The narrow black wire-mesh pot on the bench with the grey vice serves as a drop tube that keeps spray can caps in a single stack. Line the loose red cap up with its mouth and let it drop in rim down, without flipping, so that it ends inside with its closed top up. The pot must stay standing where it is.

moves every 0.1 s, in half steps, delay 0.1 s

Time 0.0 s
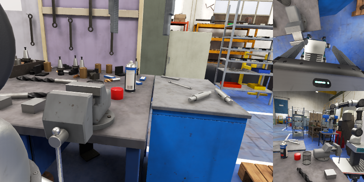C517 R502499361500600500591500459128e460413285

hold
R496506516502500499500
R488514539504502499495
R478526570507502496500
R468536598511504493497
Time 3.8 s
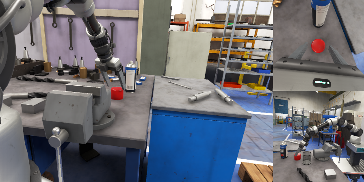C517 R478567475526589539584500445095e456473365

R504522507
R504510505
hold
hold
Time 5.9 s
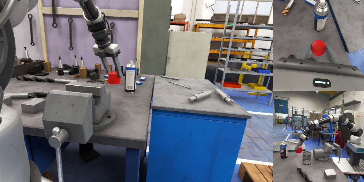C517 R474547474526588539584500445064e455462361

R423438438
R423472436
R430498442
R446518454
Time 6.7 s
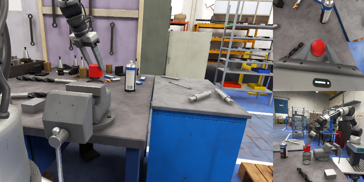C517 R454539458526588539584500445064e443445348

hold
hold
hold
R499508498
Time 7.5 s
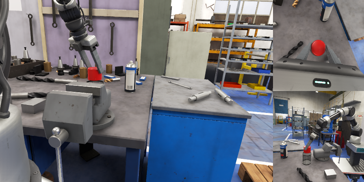C517 R453543457526588539584500445064e442446349

R500540500
R500540500
R500536500
R500526500
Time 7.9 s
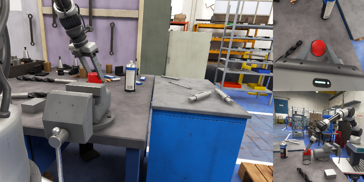C517 R453550457526588539584500445064e442448350

R500516500
R500508500
hold
hold
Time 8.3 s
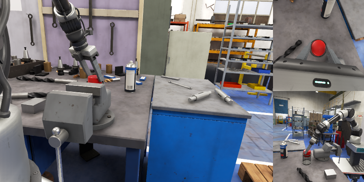C517 R453552457526588539584500445064e441450351

hold
R500500500500500500522
hold
hold
hold
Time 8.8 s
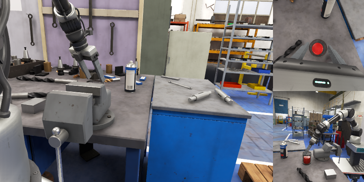C517 R453552457526588539584500445086e441450351

R499492498500500500509
R496476495
R492454486500500500517
R485432475
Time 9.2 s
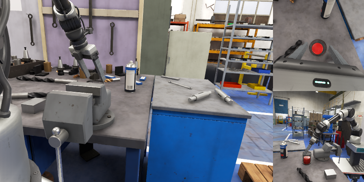C517 R453550457526588539584500445105e441449350

R479424468500500500511
R478428466
R481444470500500500505
R485460475
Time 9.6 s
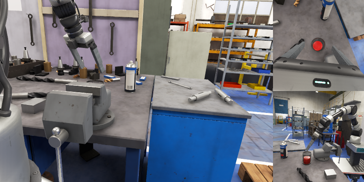C517 R449537451526588540584500445128e441440342

R489476482
R494486491
hold
hold
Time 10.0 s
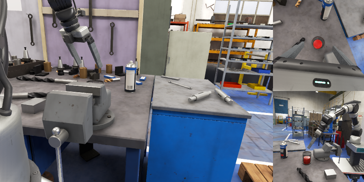C517 R448534449526588540584500445128e440437340

R500500500
hold
hold
hold
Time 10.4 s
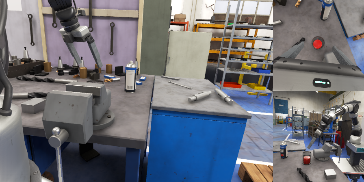C517 R448534449526588539584500445128e440437340

hold
hold
hold
hold
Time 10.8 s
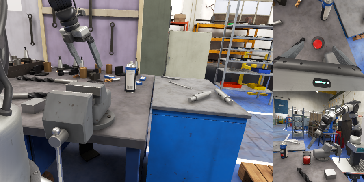C517 R448534449526588539584500445128e440437340

done
